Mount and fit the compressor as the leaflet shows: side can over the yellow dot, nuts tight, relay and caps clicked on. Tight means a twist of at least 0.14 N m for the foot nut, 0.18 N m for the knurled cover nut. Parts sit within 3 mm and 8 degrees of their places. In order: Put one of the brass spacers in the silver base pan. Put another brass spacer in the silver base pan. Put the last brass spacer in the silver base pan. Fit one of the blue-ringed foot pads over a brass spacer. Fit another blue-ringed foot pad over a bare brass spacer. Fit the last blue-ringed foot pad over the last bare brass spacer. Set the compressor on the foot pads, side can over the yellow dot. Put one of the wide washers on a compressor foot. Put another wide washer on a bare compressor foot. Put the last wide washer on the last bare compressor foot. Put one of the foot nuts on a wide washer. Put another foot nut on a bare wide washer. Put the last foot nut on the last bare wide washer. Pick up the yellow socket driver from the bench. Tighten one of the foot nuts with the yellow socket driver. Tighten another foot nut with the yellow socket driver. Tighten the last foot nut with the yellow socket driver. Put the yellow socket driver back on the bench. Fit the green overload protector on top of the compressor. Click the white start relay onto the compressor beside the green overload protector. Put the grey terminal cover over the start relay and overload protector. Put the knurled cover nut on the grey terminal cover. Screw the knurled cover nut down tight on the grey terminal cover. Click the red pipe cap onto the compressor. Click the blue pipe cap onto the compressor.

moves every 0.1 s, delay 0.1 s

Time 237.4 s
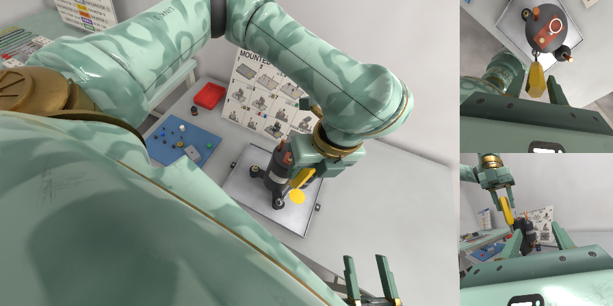C559 R569608254499474597600500501060e521597152 L537593294500600500599500516045e487532346 E544559

L500499500500447500500
L500500500500446500500
L500500500500446500500
L499500500500446500500
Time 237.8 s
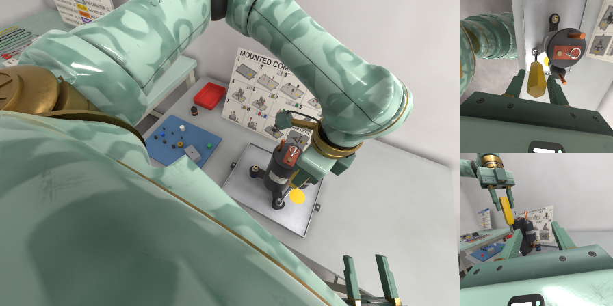C559 R569608254499474597600500501060e521597152 L537593294500600501559499581045e488524346 E544559

L499499500499446500500e500484497
L500499500500446499500
L500499500500446499500
L500500499500446500500
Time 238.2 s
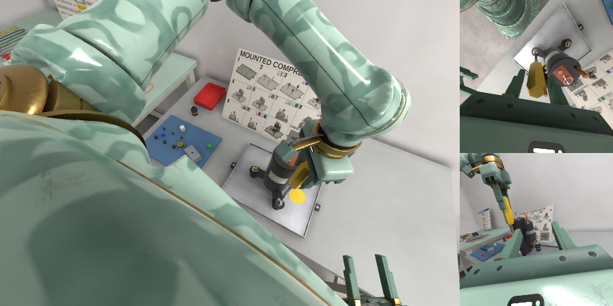C559 R569609254499474597600500501060e522597152 L537594294500600501484499599045e489517344 E544559

L499500500500446500500e502485494
L499499500500447500500
L499499500500447499500
L500499500500446499500
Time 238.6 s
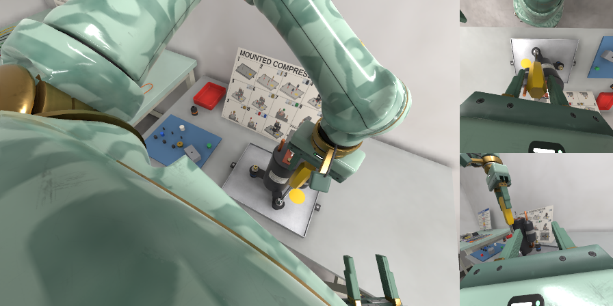C559 R569608254499474597600500501060e521597152 L537593294500600500419500559045e490509341 E544559

L500500500500458500500
L500500500500479500500
L500499500500494500500
hold
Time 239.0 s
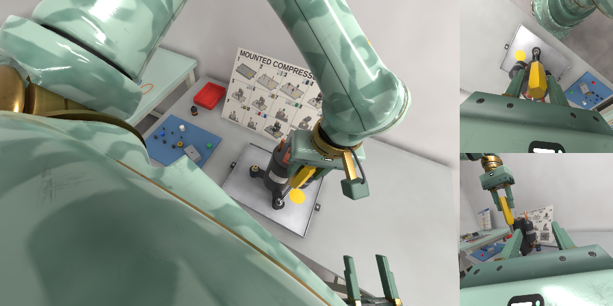C559 R569608254499474597600500501060e521597152 L537593294500600500401500515045e491503338 E544559

hold
L500500500500501500497
hold
L500500500500500500497
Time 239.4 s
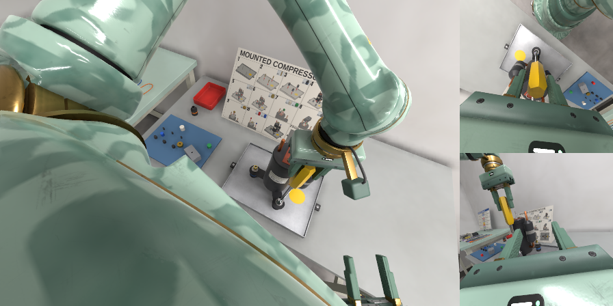C559 R569608254499474597600500501060e521597152 L537593294500600500401500515042e491503338 E544559

hold
L499500499500500500497
hold
L500500500500500500497
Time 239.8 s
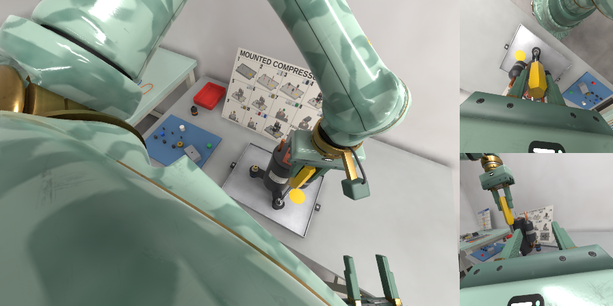C559 R569608254499474597600500501060e521597152 L537593294500600500401500515036e491503338 E544559

hold
L500499500500500500497
hold
L499500500500500500497
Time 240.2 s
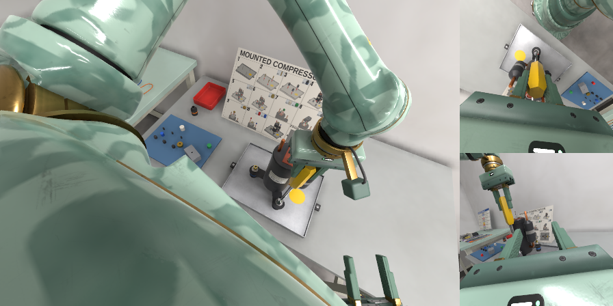C559 R569608254499474597600500501060e521597152 L537593294500600500401500514030e491503338 E544559

hold
L500500500500500500497
L500500500
hold
L500500500500500500497
L500500500500504500500
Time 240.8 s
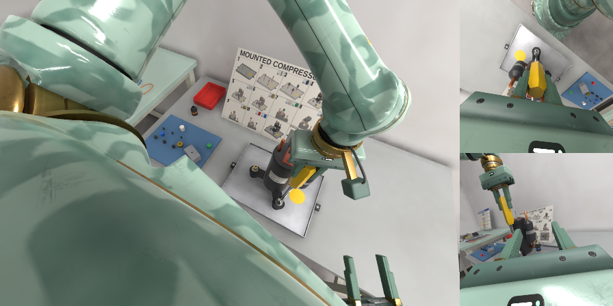C559 R569608254499474597600500501060e521597152 L537593294500600500401500514028e491503338 E544559

L500500500500524500500
L499500500500545500500
L499500500500555500500
L500500500500557501500
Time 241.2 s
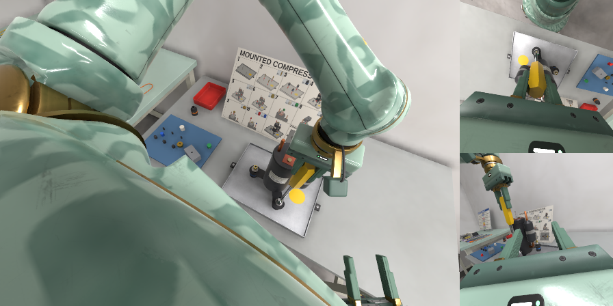C559 R569608254499474597600500501060e521597152 L537593294500600500411500545028e490506340 E544559

L500500500500558501500e498524509
L500500499500558501500
L500500500500557501500
L500500500500557500500
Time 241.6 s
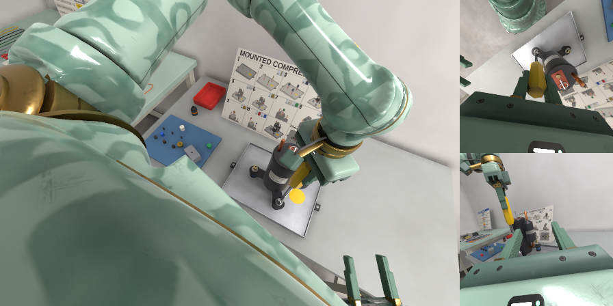C559 R569608254499474597600500501060e521597152 L537593294500600500484500599028e489515343 E544559

L500500500500558500500
L500500500500558500500
L500500500500557501500
L500500500501557500500e499521503
